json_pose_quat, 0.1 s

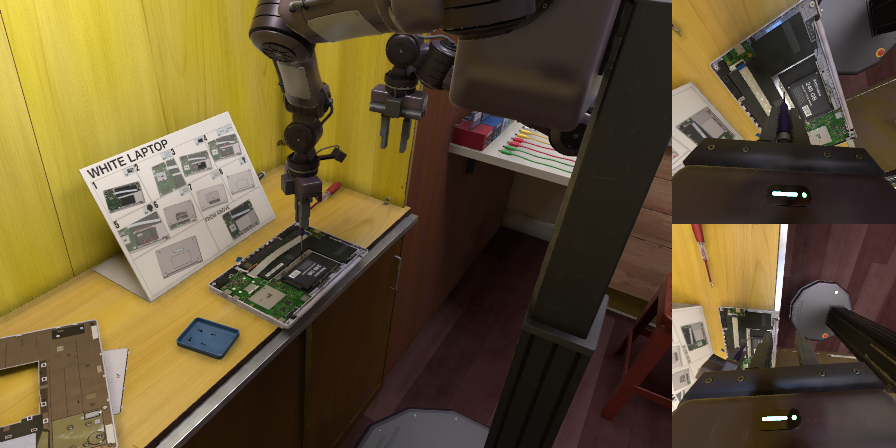R 323 -173 1047, 0 -1 -100, -99 -16 0, 32. L 459 -22 879, 0 0 -100, -82 57 0, 15. Base. Camera -99 800 1501, 42 -73 -54, -85 -52 5
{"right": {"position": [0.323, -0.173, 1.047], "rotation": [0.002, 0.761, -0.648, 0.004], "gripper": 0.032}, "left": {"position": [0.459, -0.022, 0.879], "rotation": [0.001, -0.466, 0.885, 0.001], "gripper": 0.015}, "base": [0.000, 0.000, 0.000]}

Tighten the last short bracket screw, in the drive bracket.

{"right": {"position": [0.323, -0.172, 1.047], "rotation": [0.002, 0.761, -0.648, 0.005]}, "left": {"position": [0.458, -0.021, 0.880], "rotation": [0.001, -0.631, 0.776, 0.002], "gripper": 0.000}}
